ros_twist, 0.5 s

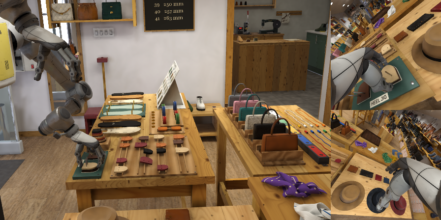R 528 -240 1337, 0 0 -100, 100 0 0, 104, tips 9 -10 133, 25 112 135, 7 113 135, -11 113 131. L 436 86 896, 0 0 -100, -96 -28 0, 56, tips 12 -14 134, 26 -86 136, 7 -85 136, -11 -47 60. Base. Camera 1045 -1108 1521, -22 93 -29, 97 22 -3

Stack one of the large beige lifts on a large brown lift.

right_twist: {linear: {x: 0.000, y: 0.000, z: 0.000}, angular: {x: 0.00, y: 0.00, z: 0.00}}
right_gripper: {position: 0.104}
right_thumb: {thumb_x: 0.000, thumb_y: 0.000, thumb_z: 0.000}
right_index: {index_x: 0.000, index_y: 0.000, index_z: 0.000}
right_middle: {middle_x: 0.000, middle_y: 0.000, middle_z: 0.000}
right_ring: {ring_x: 0.000, ring_y: 0.000, ring_z: 0.000}
left_twist: {linear: {x: 0.001, y: 0.000, z: -0.003}, angular: {x: 0.00, y: 0.00, z: 0.00}}
left_gripper: {position: 0.057}
left_thumb: {thumb_x: 0.000, thumb_y: 0.024, thumb_z: 0.002}
left_index: {index_x: 0.002, index_y: -0.013, index_z: 0.001}
left_middle: {middle_x: 0.000, middle_y: -0.013, middle_z: 0.002}
left_ring: {ring_x: 0.000, ring_y: 0.000, ring_z: 0.000}
cmd_vel: {linear: {x: 0.000, y: 0.000}, angular: {z: 0.000}}
